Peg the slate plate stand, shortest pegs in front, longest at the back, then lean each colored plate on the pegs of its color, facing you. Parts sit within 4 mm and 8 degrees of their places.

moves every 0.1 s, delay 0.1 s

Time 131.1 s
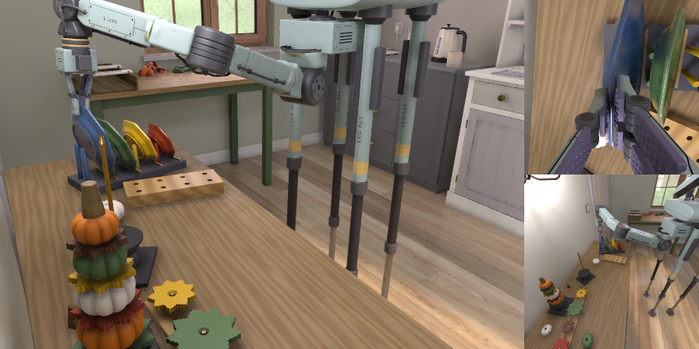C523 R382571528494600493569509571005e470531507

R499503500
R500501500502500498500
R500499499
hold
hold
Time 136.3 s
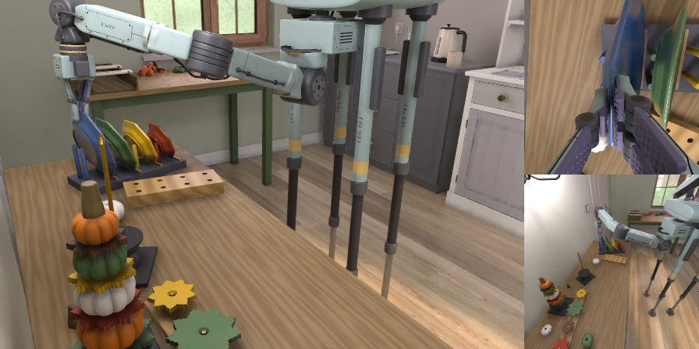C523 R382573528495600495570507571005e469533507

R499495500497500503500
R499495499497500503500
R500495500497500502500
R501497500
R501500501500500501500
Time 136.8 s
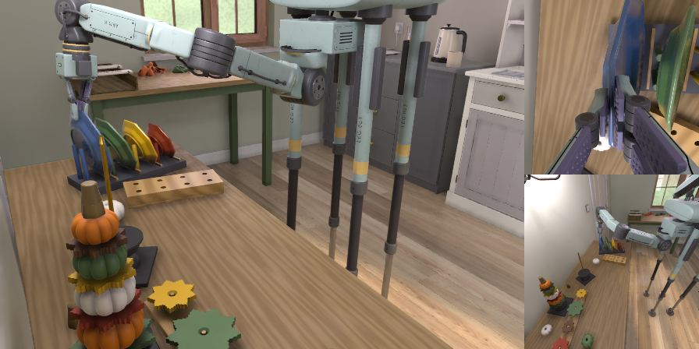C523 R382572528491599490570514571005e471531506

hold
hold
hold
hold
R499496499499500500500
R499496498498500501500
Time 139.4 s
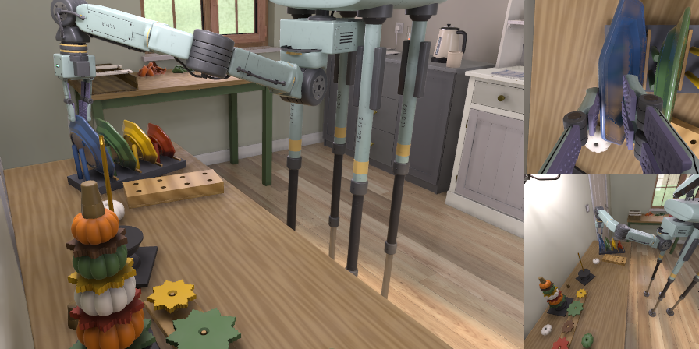C523 R381572528495600495570507571015e469533507

R501501501
hold
R500498500
R500496499499500500500
R500491499498500501500
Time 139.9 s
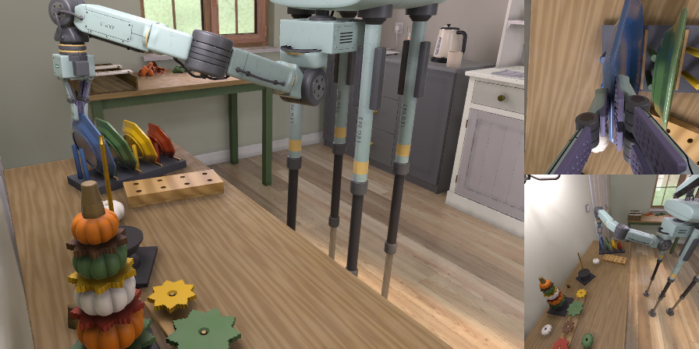C523 R381572528495600495570507571005e469533507

R500486500497500502500
R500479500497500503500
R500472500498500503500
R499468498
R498468498501500500500
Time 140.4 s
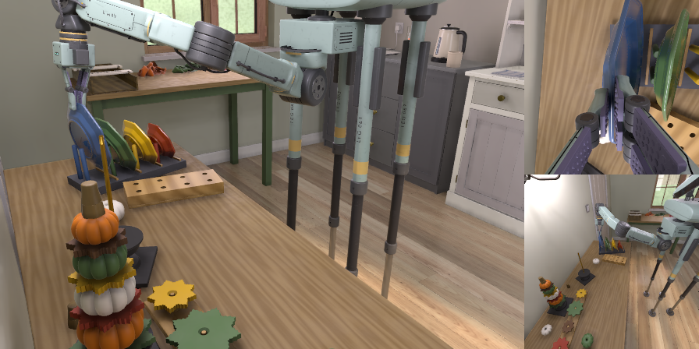C523 R381564527492599491569512571005e470529508

R498473498501500499500
R499479500
R500487500
hold
hold
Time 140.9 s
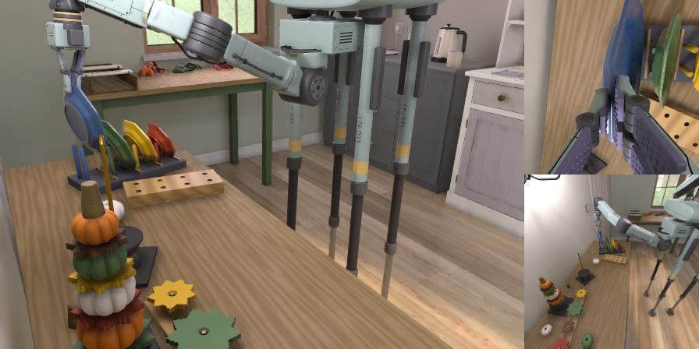C523 R380554526492599492569511571005e468524513

hold
hold
hold
R501498500
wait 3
R501485501
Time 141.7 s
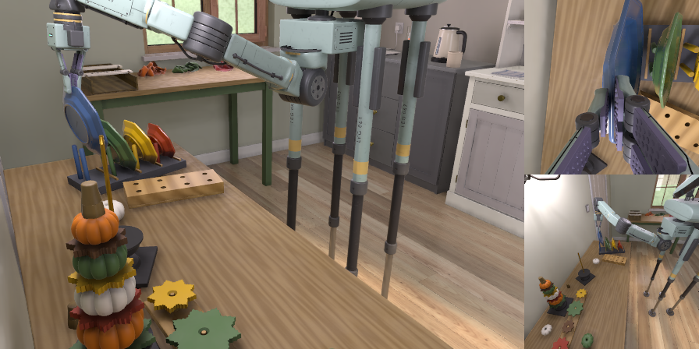C523 R380555526492599492569511571005e468524513

R502473499501500500500
R509467491503496501500
R517471480505492502500
R526485469507488503500
R532499463508485503500
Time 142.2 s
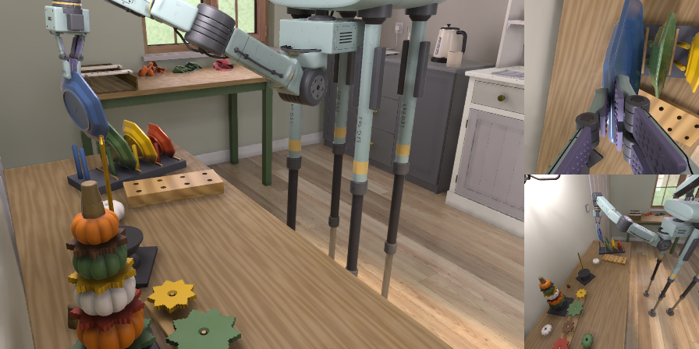C523 R385543521491600497564509577005e474520510

R536508460509484503500
R536510460510484503500
R534511461510484503500
R535513461510483503500
R535514462510484503500
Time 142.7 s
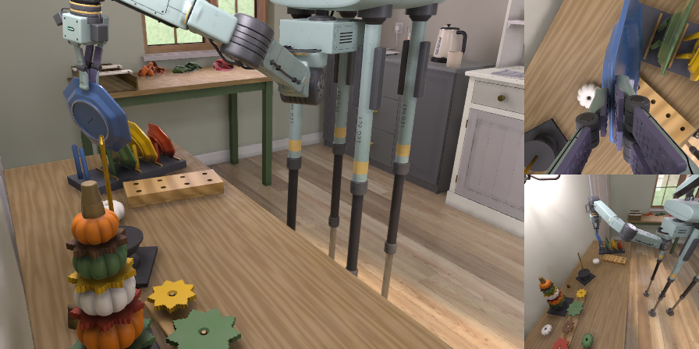C523 R403549499483598509537498593005e499527491

R536513463510484503500
R538513465511484503500
R540513467511484502500
R542513469511485502500
R542513472512485502500
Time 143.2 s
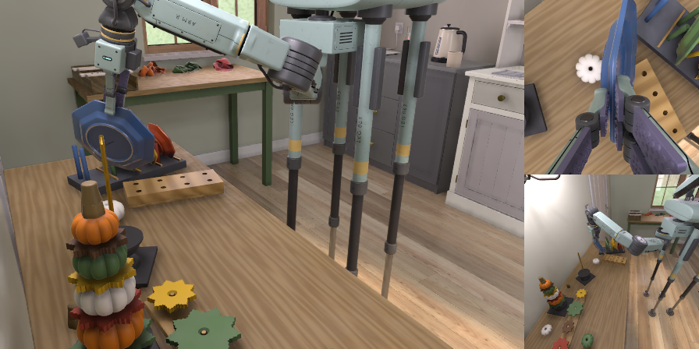C523 R423558480474594520508481598005e523538482

R544514473513485501500
R544513475513486501500
R547514476513485501500
R548513479513485501500
R549514481514486500500
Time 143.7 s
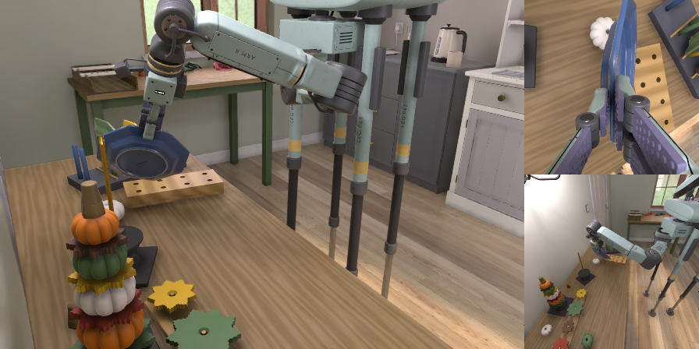C523 R447567467465588532482460590005e547550481

R549513483514487500500
R548514484514487500500
R549516485514486500500
R546518486513487500500
R545520486513488500500
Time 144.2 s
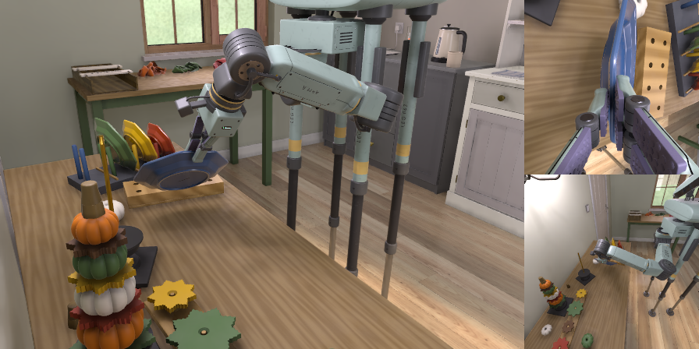C523 R472577458457580542460442571005e566561486

R540523487512490500500
R536526489511491501500
R529529492509492501500
R523532493507493501500
R514529496505496501500
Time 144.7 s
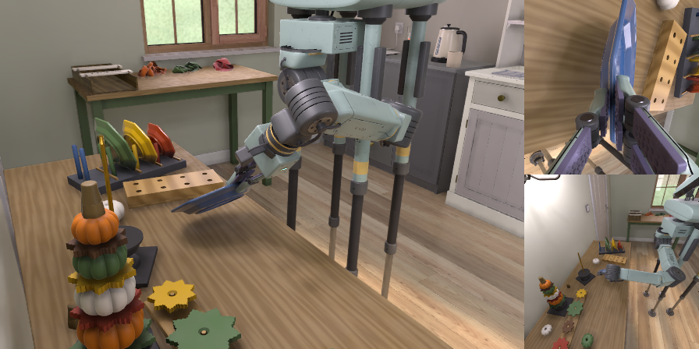C523 R491592452450573546448432552005e577571493

R507522498
R502509500
R501502500502500501500
hold
hold
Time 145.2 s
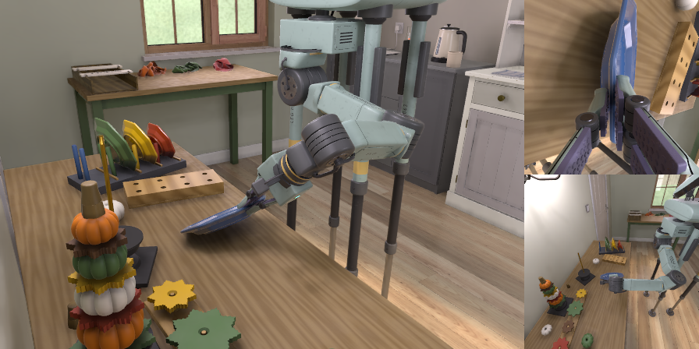C523 R494600451448571548448429548005e577575494

R500506500
R500514500
R500519500
R500520500
R500520500
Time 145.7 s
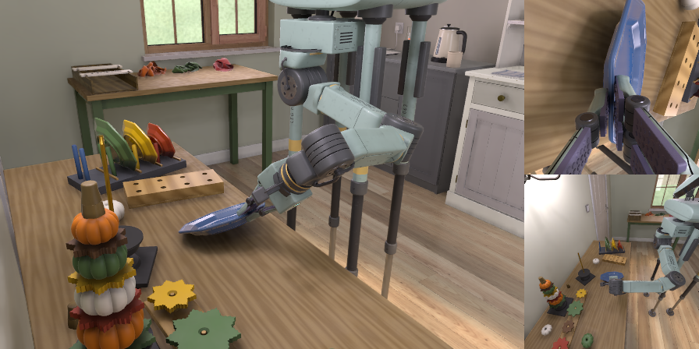C523 R494605451446569549450428547005e577580494

R500518500
R500515500
R500513501
R500512500
R500512500
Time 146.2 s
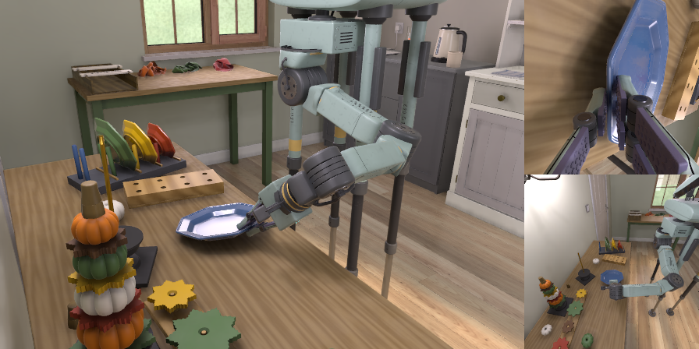C523 R494612451446568549450427546008e577582495

R500512500
R500512501498500497514
hold
R500504500
hold
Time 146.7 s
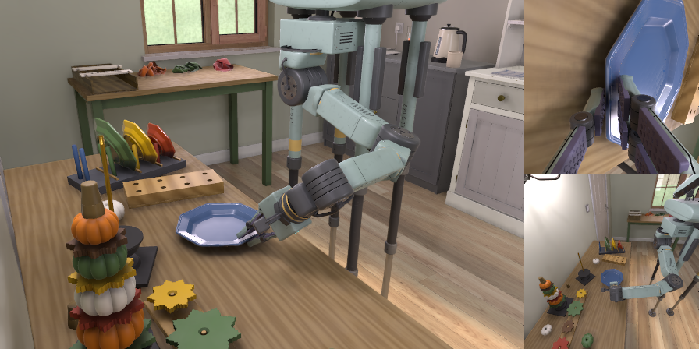C523 R494618451447569549449428547018e577585496

hold
hold
hold
hold
R501499499
R505493496
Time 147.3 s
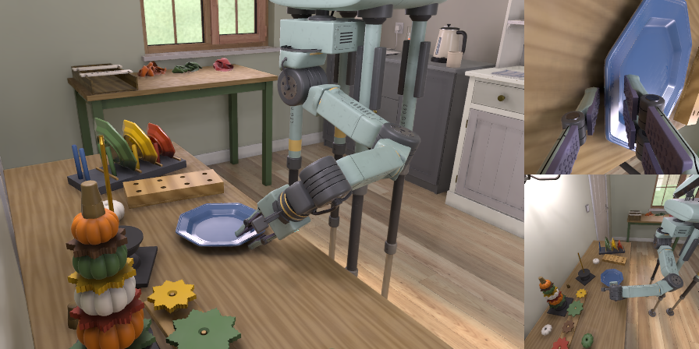C523 R494618451448571548448429548023e577584495

R509486492
R511477490
R510472491
R507472493
R503479496
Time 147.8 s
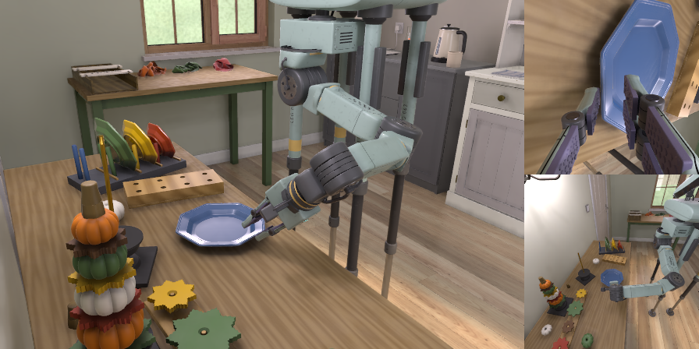C523 R498609447448571548448429548023e577579494

R501488499
hold
hold
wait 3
R500501499
hold
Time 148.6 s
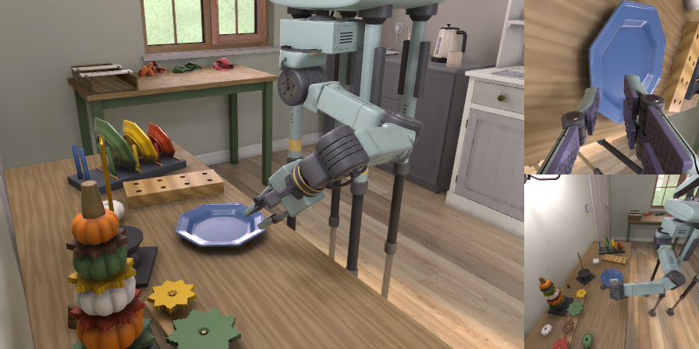C523 R499603446448571548448429548023e577576493

hold
hold
R495490503499501500500
R489481507497503500504
R478477515494507500500
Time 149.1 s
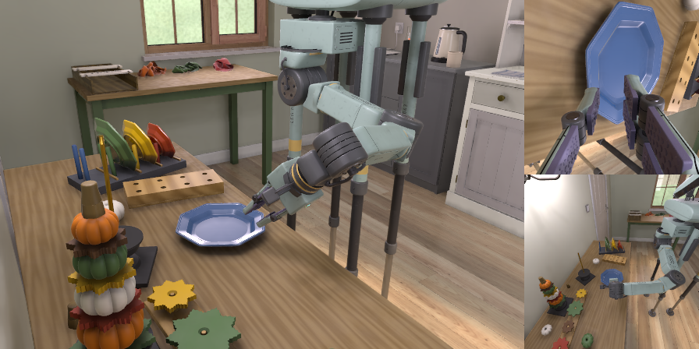C523 R497599447449572548449430550023e576574493

R467478522491510500500
R460482527489512501500
R456485529488514501500
R456490529489514501500
R456492529489514501500
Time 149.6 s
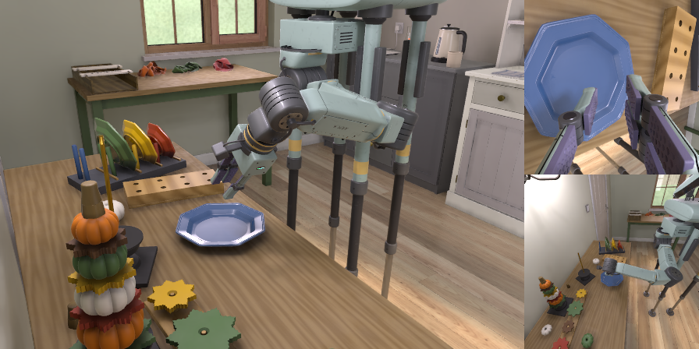C523 R479591460458579544461441570027e572569490

R455493529488514501500
R455493529488514501500
R456494529489514501500
R455494529490514501500e465490487
R455494529490514500500e461490489
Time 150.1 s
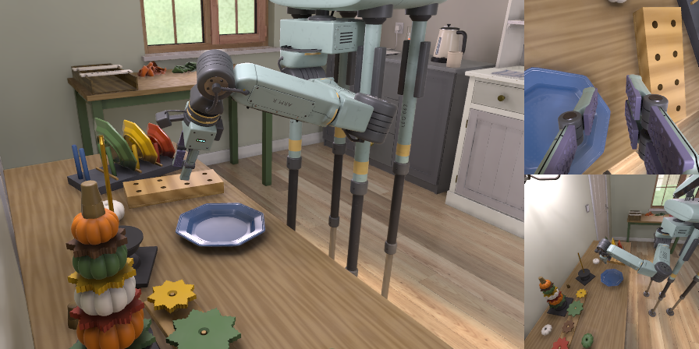C523 R453587477468588535485459590027e554562482

R455494529490515500500
R456494529490515500500
R456494529490515499500
R457494529491514499500
R456494529491515499500
